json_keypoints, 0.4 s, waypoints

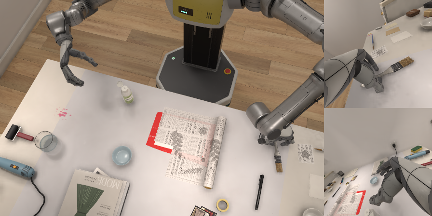R 560 -318 242, 15 87 -47, 99 -17 0, 79, tips 11 4 134, 25 99 136, 7 99 135, -12 99 131. L 539 473 6, 14 8 -99, 28 -96 -3, 11, tips 16 -31 122, 18 -70 124, 7 -47 80, -11 -43 71. Camera 996 205 1142, -38 -19 -90, -32 94 -7
{"right": {"points": [542.2, -422.1, 298.7, 511.1, -309.6, 242.0, 608.6, -326.1, 242.0], "thumb": [10.9, 3.6, 134.0], "index": [25.0, 98.8, 135.5], "middle": [6.9, 98.6, 135.3], "ring": [-11.5, 99.1, 131.4]}, "left": {"points": [521.6, 464.4, 124.5, 543.1, 458.3, 5.6, 534.2, 488.5, 6.6], "thumb": [16.4, -30.8, 122.2], "index": [18.2, -70.2, 123.6], "middle": [7.0, -46.7, 80.3], "ring": [-10.6, -43.1, 71.5]}}

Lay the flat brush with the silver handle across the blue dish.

{"right": {"points": [542.6, -422.2, 298.4, 511.4, -309.5, 241.8, 608.9, -326.0, 241.7], "thumb": [10.7, 3.7, 134.0], "index": [25.0, 98.9, 135.5], "middle": [6.9, 98.7, 135.3], "ring": [-11.2, 98.8, 131.4]}, "left": {"points": [522.6, 462.8, 120.1, 543.7, 457.6, 1.2, 535.4, 486.1, 2.2], "thumb": [16.5, -32.9, 122.1], "index": [18.2, -68.2, 123.6], "middle": [7.0, -46.7, 80.5], "ring": [-10.7, -42.8, 71.1]}}
